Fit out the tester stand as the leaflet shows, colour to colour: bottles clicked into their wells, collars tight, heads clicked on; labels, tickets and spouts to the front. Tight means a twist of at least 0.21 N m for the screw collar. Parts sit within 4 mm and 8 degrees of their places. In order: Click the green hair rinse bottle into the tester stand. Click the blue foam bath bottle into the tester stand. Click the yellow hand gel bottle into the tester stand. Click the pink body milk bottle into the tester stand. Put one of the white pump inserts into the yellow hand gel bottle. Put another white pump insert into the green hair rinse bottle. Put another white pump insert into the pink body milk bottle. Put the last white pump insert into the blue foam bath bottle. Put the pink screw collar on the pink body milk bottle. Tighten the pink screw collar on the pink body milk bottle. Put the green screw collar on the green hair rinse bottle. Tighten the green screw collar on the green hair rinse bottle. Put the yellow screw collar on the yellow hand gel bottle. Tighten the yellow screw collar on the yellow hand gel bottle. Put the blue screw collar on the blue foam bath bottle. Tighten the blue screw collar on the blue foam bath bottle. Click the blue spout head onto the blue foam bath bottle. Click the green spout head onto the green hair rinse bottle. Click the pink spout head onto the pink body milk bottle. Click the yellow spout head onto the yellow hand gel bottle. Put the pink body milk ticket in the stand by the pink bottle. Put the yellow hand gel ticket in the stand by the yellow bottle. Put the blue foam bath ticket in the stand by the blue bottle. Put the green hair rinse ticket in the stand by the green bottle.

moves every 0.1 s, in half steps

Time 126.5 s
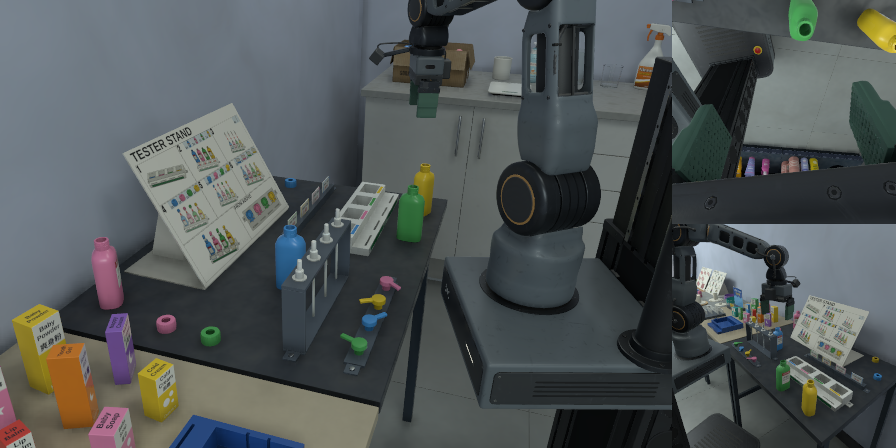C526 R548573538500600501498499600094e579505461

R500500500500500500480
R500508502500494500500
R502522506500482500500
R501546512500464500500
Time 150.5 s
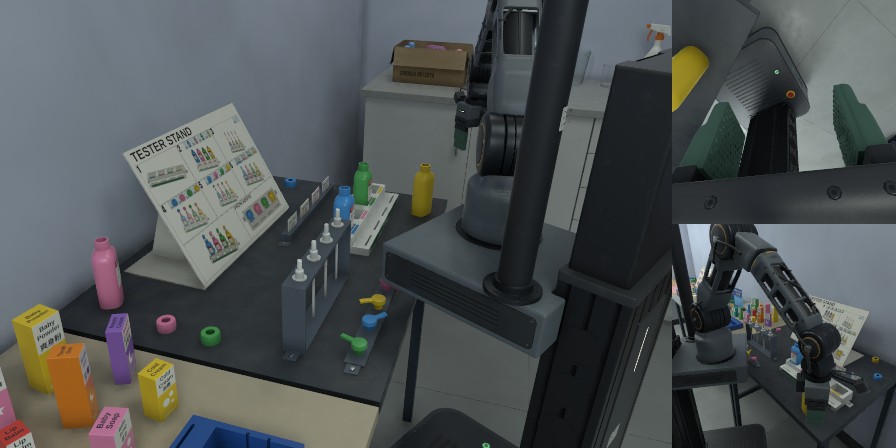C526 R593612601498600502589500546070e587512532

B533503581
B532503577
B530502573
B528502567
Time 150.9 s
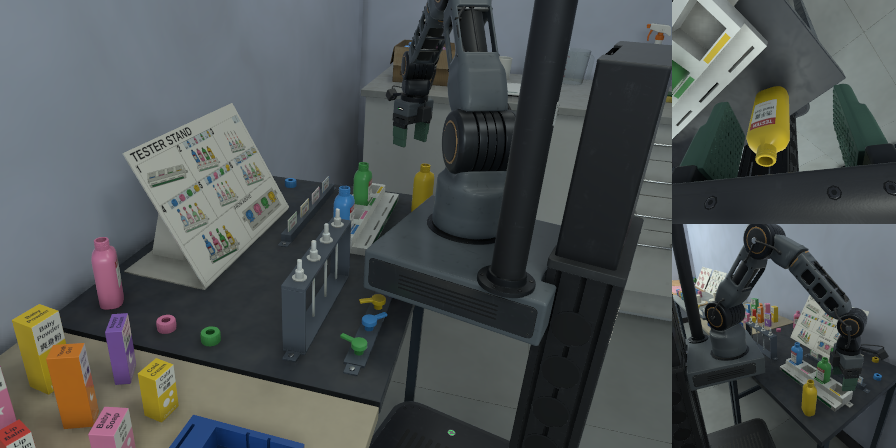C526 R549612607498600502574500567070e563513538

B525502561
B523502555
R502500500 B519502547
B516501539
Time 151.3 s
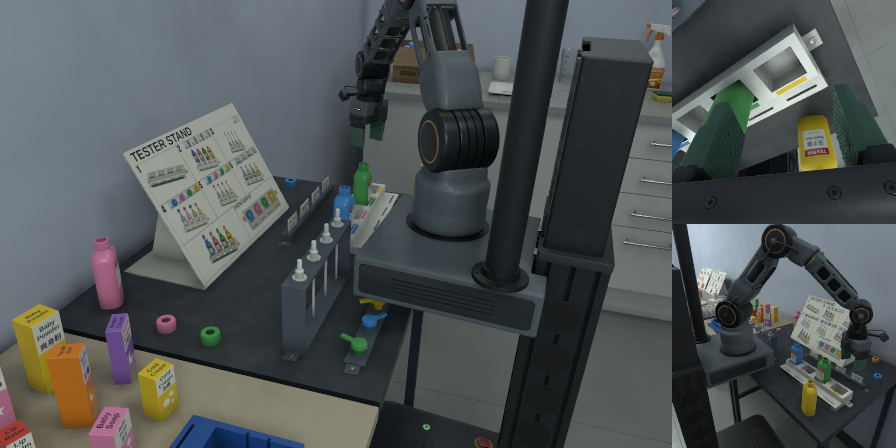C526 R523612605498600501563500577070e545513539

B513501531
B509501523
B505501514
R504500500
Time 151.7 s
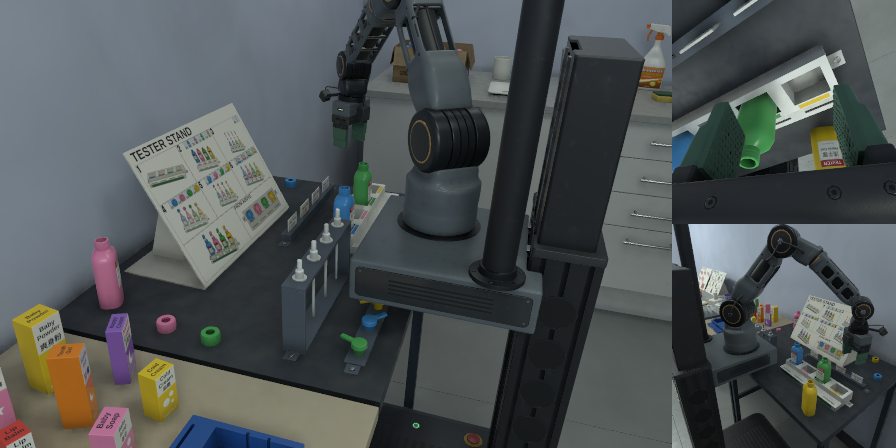C526 R513612603498600501559500581070e538513538

hold
hold
hold
R512500497500490500488 B500500500
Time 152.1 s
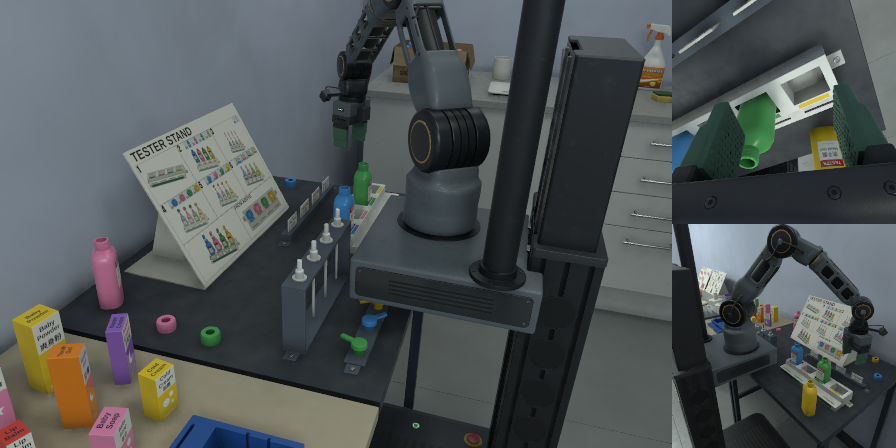C526 R514613603498600501558500581070e538513538

R526502491500476500500
R547502484500460500500
R561502479502446498500
R571504478502436498500
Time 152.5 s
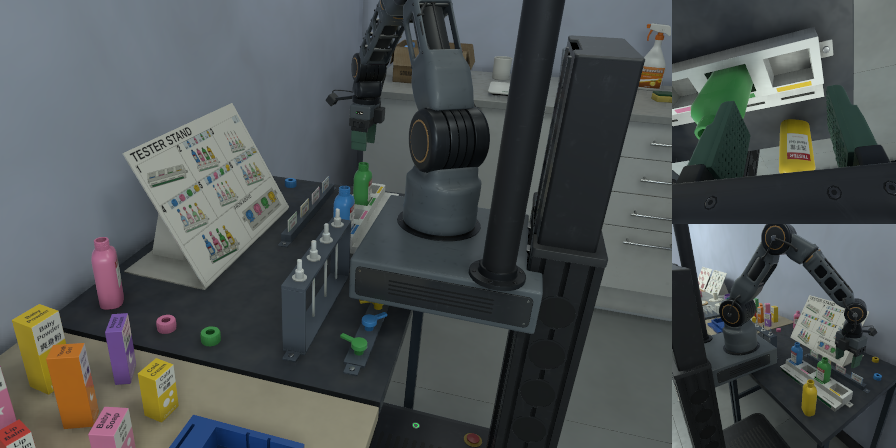C526 R524613600498600501530499595058e542510536

R577504476500432498500
R579504474500430498500
R579504472500430498500
R577504474500430498500
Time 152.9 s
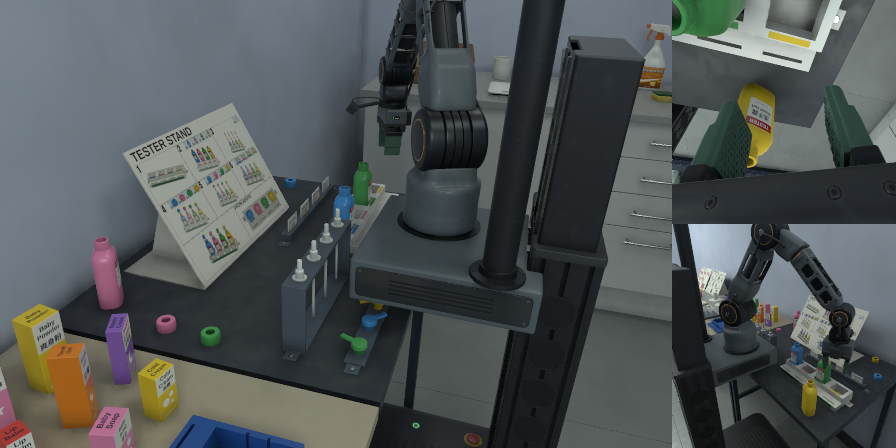C526 R539614595498600501487499599058e549507532

R577504474500430498500
R577504476500428498500
R575504476500430498500
R569504477500438498500
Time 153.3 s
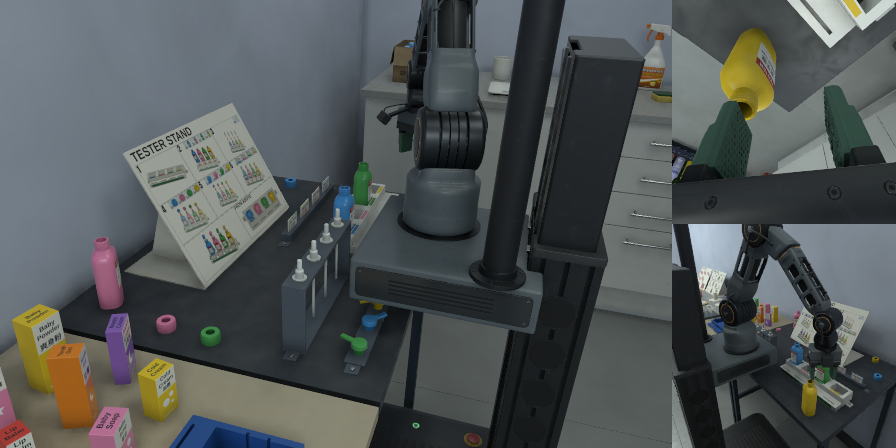C526 R555615589499600501440499580058e555505529

R559504481500448498500
R539508486500464498500
R520512493500480500500
R508510496500492500500
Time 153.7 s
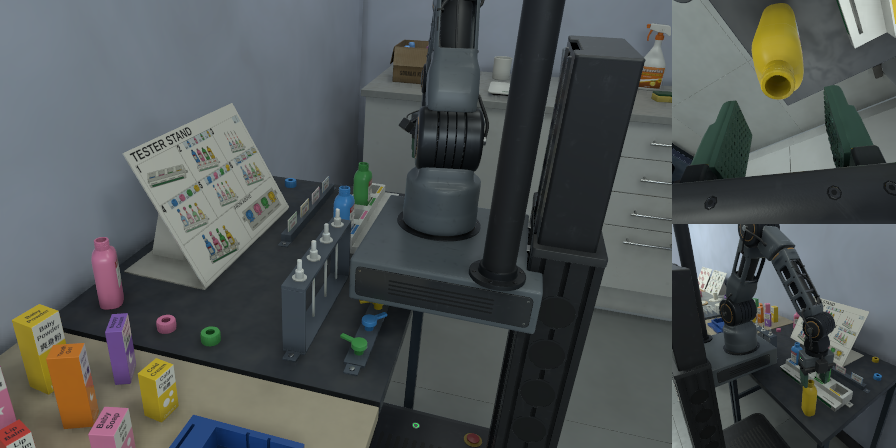C526 R564617586499600501420499560058e558505528

hold
hold
hold
R492508492500502500500
R487518483500504500500
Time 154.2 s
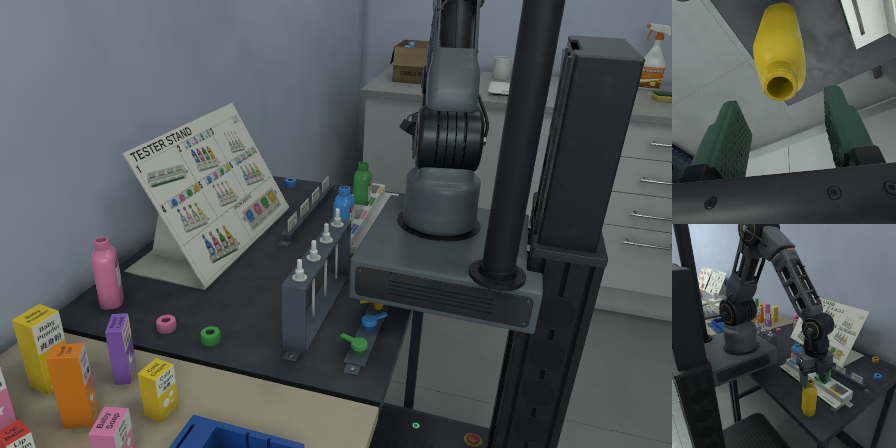C526 R564617586500600501420499560058e558505529

R485532483498504498500
R489542487
R494552494500502500500
R498556496
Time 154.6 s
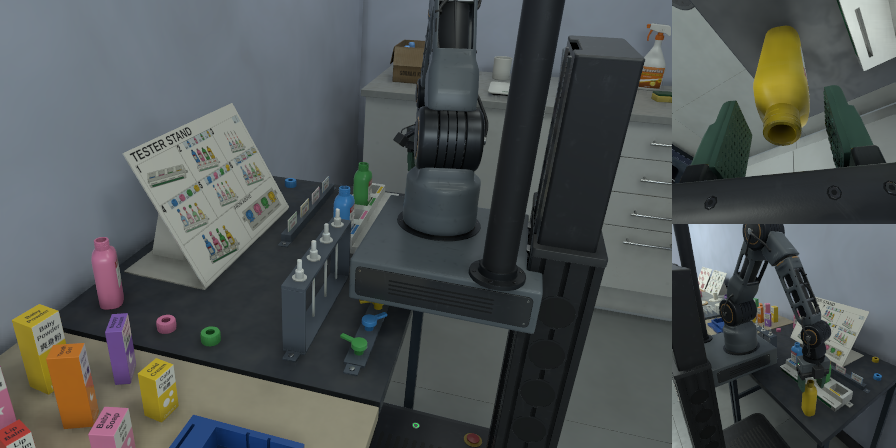C526 R561626583500600500421500562058e558507533

R500550498
R500538500500500500474
R500520500
hold
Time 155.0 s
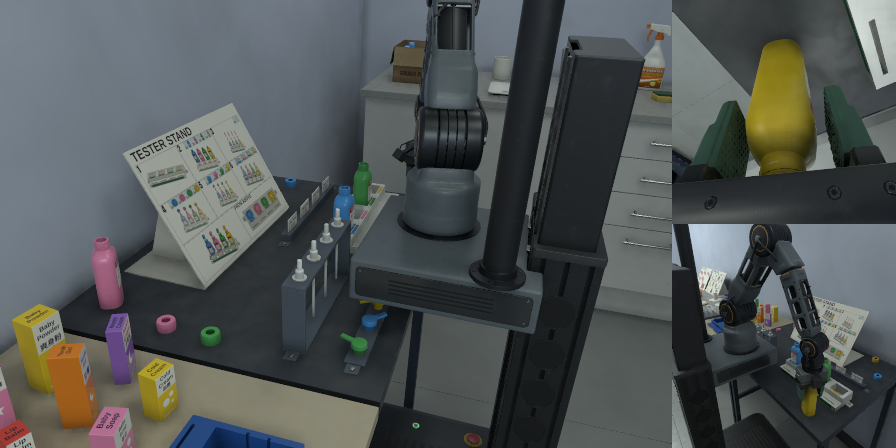C526 R561634583500600500422500562058e558511539

R500500500
hold
hold
hold
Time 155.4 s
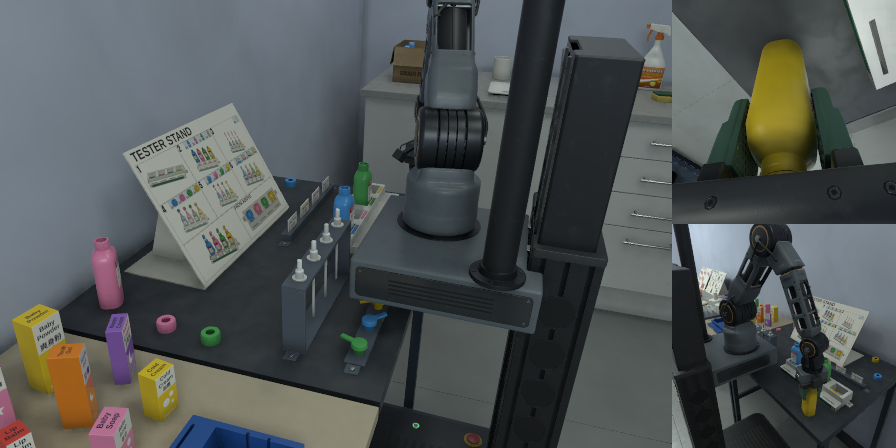C526 R561634583500600500422500562041e558511539

hold
R500498500
R500484500500502500500
R496470502500508500500
R490466503500524500500
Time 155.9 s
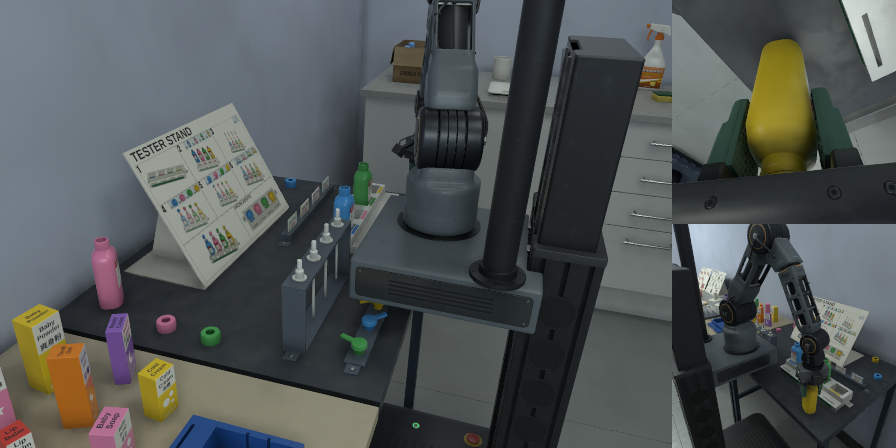C526 R561631583500600500423500564041e558510537

R484472507500540500500
R475478513500556500500
R471482515500568500500
R469486516500576500500
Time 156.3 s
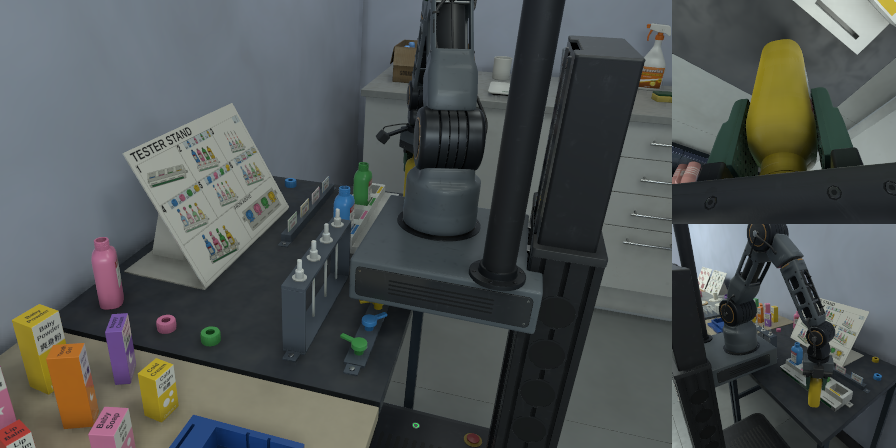C526 R556626585500600500452500588041e555508534

R469486514500578500500
R467488514500578500500
R467488514500578500500
R467488514500576500500
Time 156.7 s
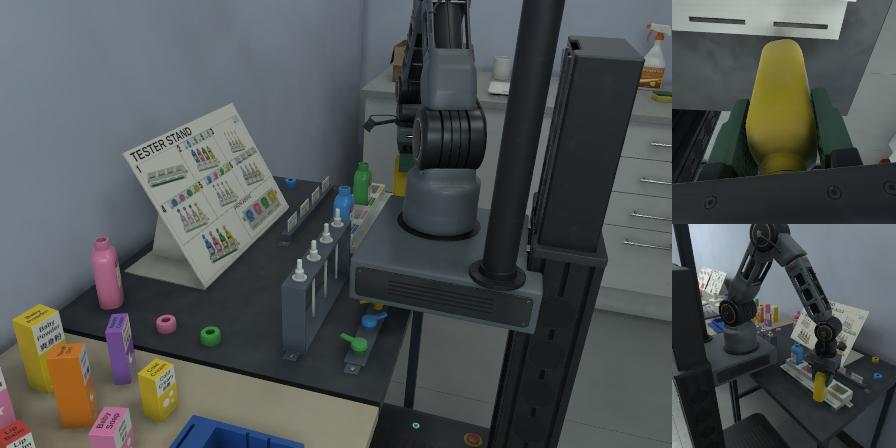C526 R549623589500600500513500599041e552508534

R469488516500576500500
R469490514500578500500
R469492516500578500500
R467494514500576500500
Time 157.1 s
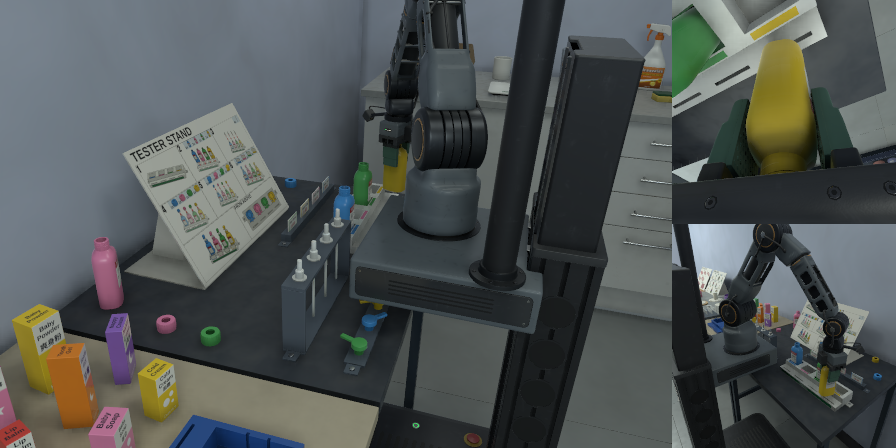C526 R542621592501600500563500577041e550509535

R467496514502576500500
R467498514502578500500
R469498516500578500500
R469498514500576502500
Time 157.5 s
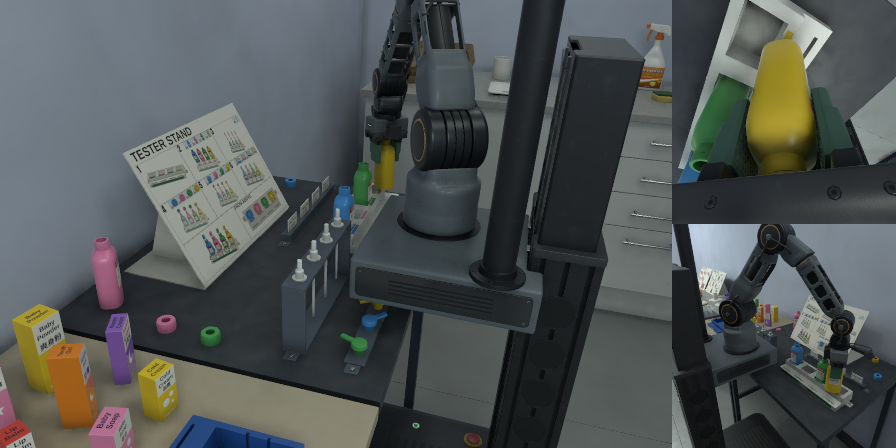C526 R536621595501600500595499532041e547510537

R469498514500576502500
R469500514500574500500
R471500515500570500500
R478504509500552500500
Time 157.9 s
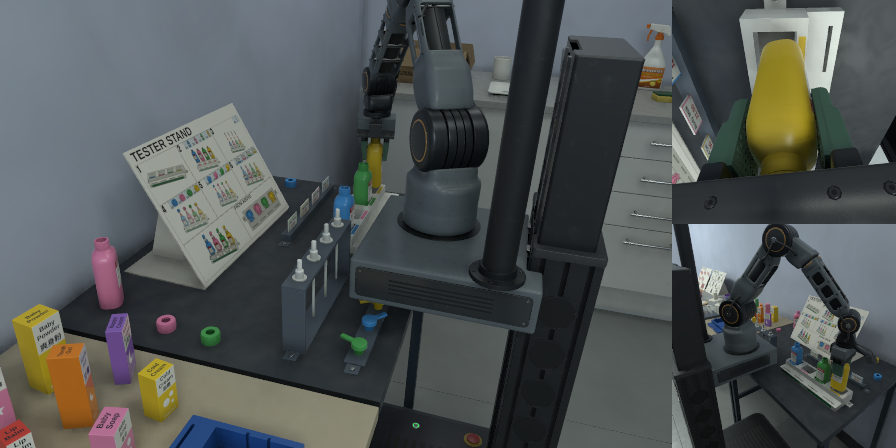C526 R529621598500600500598500482041e544512539

R486506505500534500500
R494506504500518500500
hold
hold
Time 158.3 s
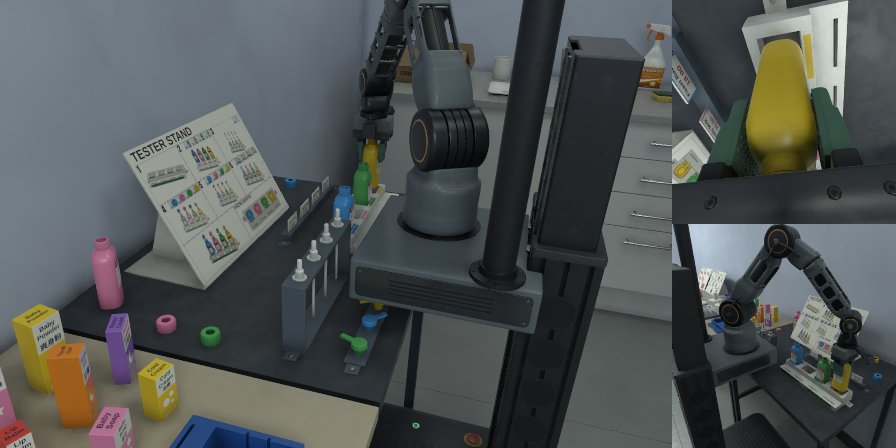C526 R528622599500600500596500471041e543513540

hold
R500510500
R500522500502500500500
R498532498
R498536498
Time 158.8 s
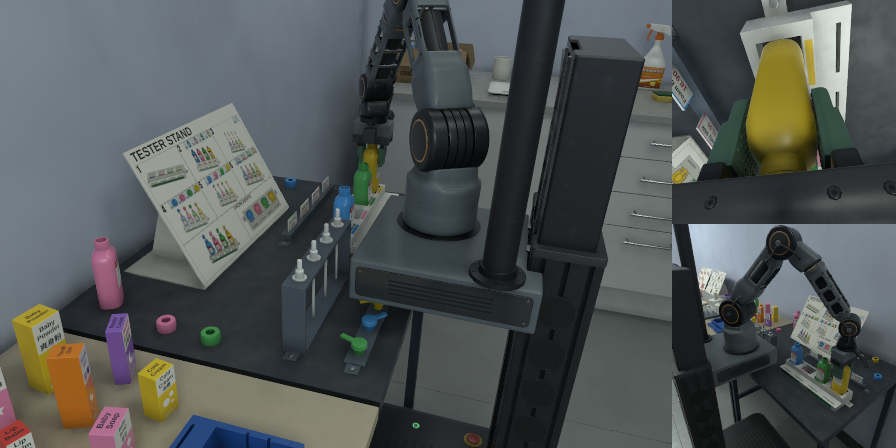C526 R528625599500600501596500471041e543514542

R500536500
R502534500
R500526500
R500522500
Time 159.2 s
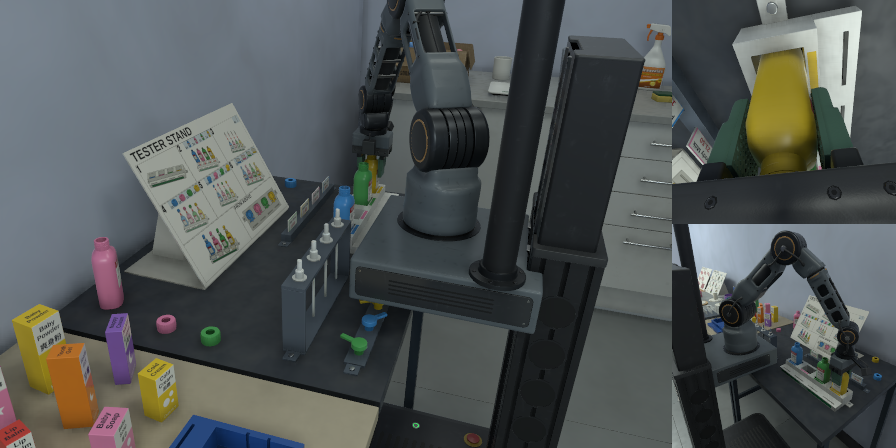C526 R528632599500600501596500471041e542518545

R500520500
R500526500
hold
hold
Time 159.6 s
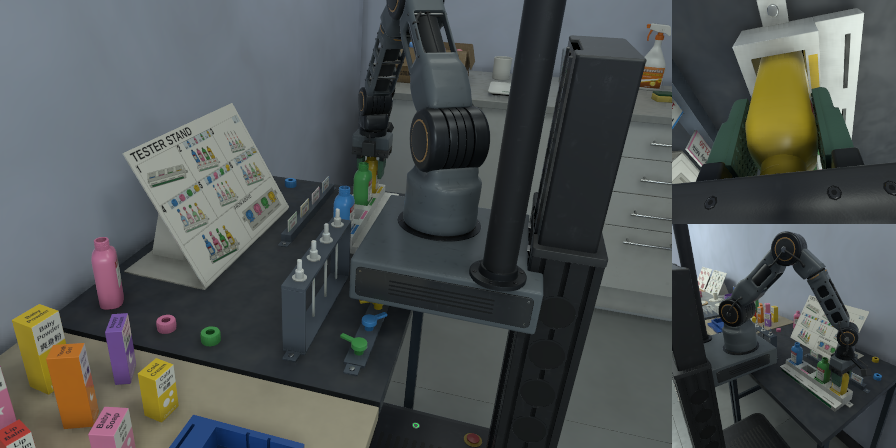C526 R528633599500600502596501471042e541518546

R500510498
R500498498
R500496498
hold
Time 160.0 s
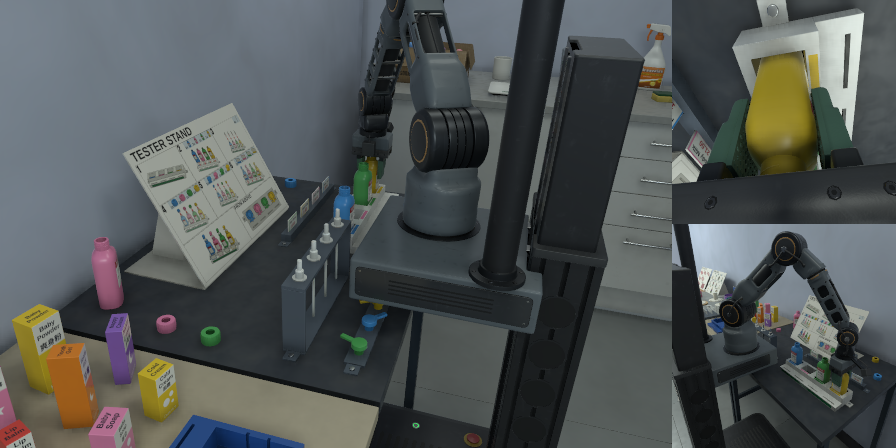C526 R528633599500600501596500471041e542518545

hold
R500500500500500500500
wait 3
R500500500500500500513
hold
hold
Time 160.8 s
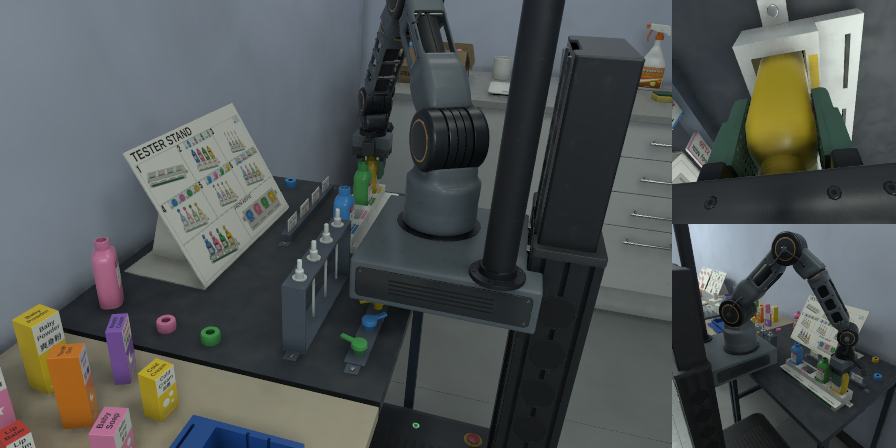C526 R528633599500600501596500471041e542518546

hold
hold
hold
R500492500
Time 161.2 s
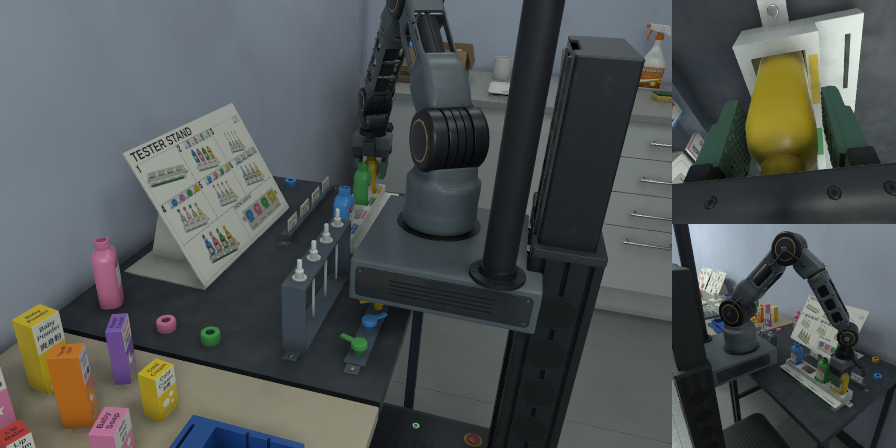C526 R528633599500600501596500471054e542518546

R500472498498500500500
R500448498
R498426498500498500500
R495420490500496500520
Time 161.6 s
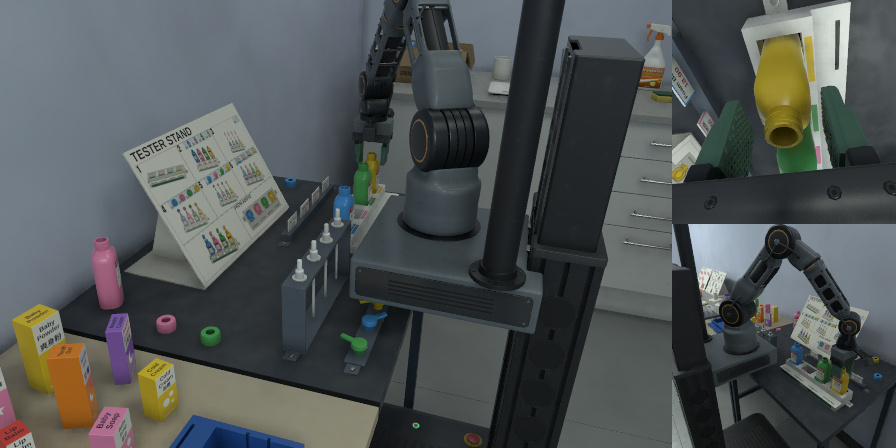C526 R528623598500600501596500471054e543513540

R485432475500490500500
R474450459500484500500
R461468436498476500500
R452478418498468500500
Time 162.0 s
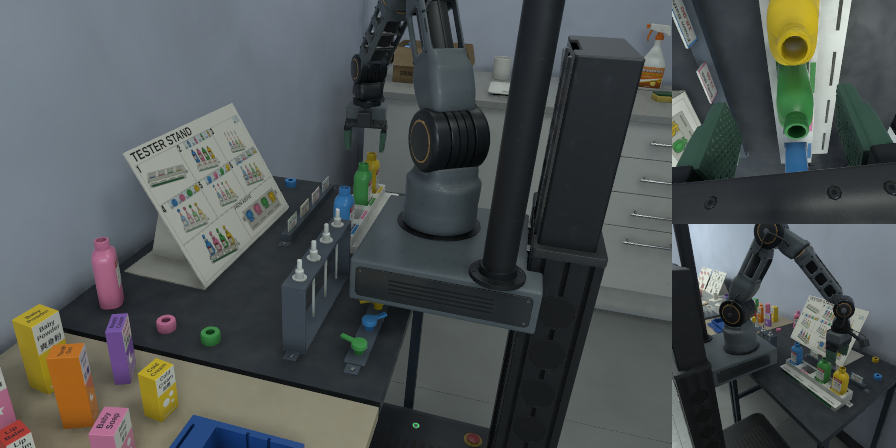C526 R522611588500600501599500485074e543506529

R445482407500462500500
R443482403500460500500
R439482401498460500500
R437482403498460500500
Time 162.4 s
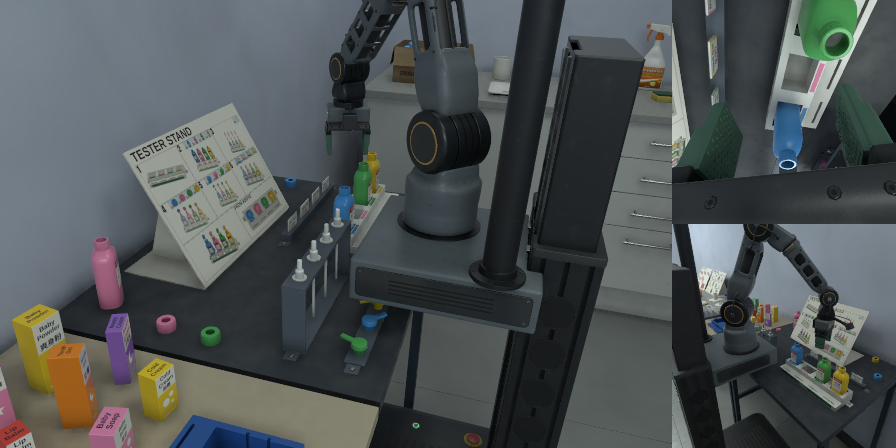C526 R511608570500600501600500510074e542501516

R435484405500460500500
R435484405500460500500
R431484406498460500500
R426482408498460500500
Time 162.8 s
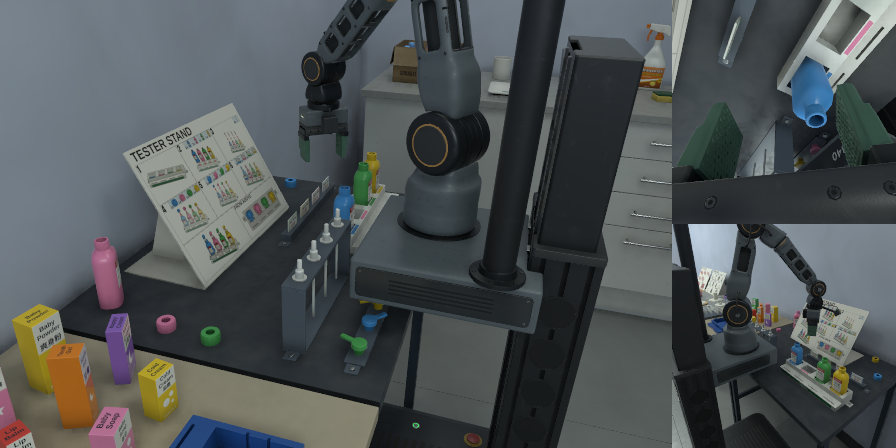C526 R497604551500600501593499537074e542498505

R424484410498460502500
R424484412498460502500
R422484414498460500500
R418484418498458500500
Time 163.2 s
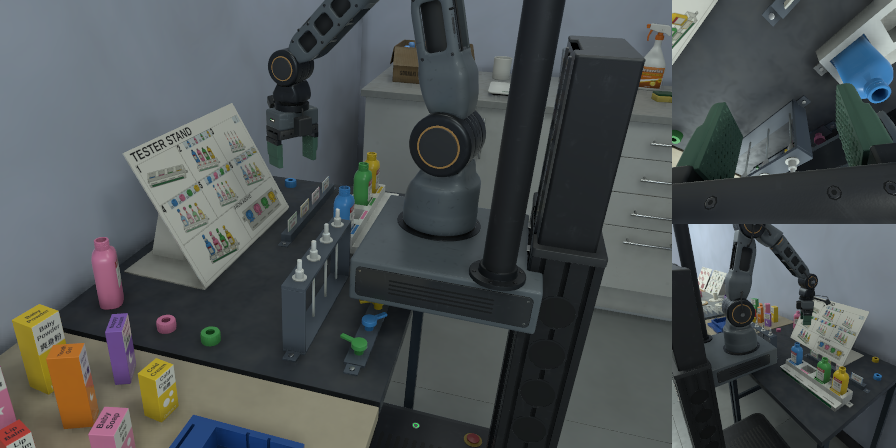C526 R481601532500600501578499562074e540498501

R416484418498458500500
R414484420498460500500
R412482422500460502500
R412484424500460502500
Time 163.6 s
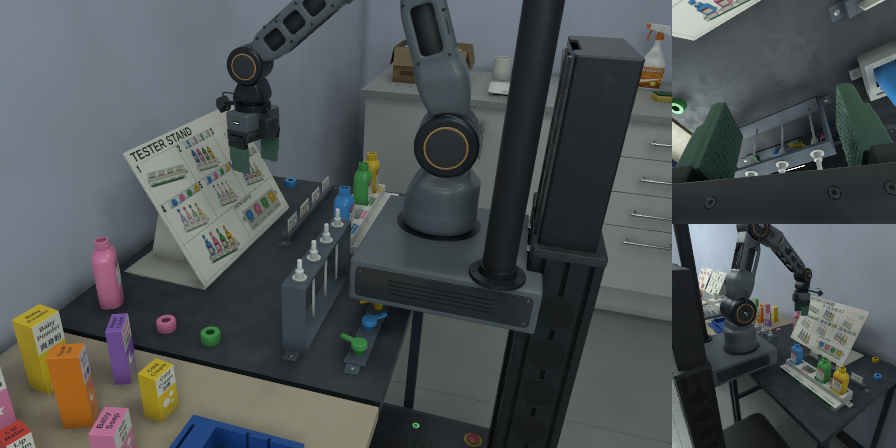C526 R462597514500600501554499584074e532500499

R410484425498460500500
R408484427498458500500
R405484429498458500500
R405484431500460502500
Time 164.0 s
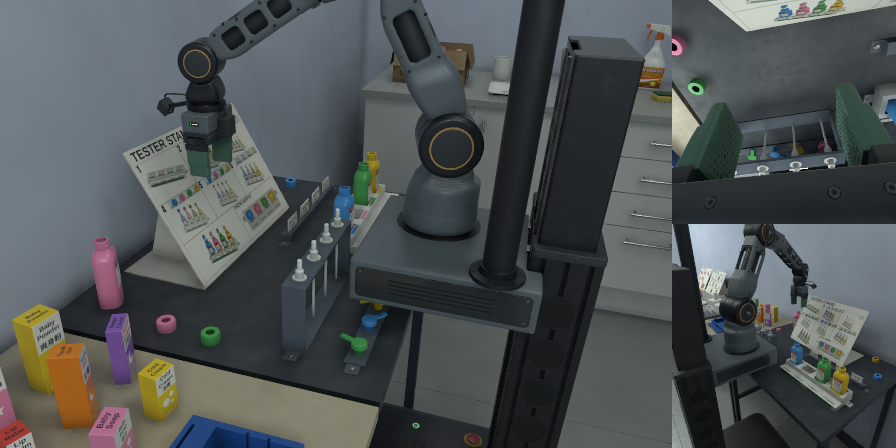C526 R443593499500600501527499596074e520504495

R403486433500460502500
R401488435498460500500
R399494437498460500500
R399504441500462500500
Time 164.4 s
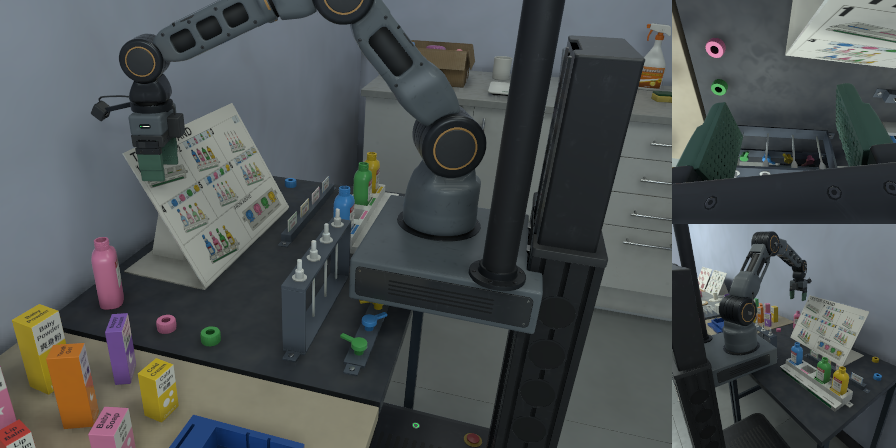C526 R423591485501600501498499600074e505514491

R403520445500464502500
R412538452500466502500
R432556465498474502500
R453570476498482500500
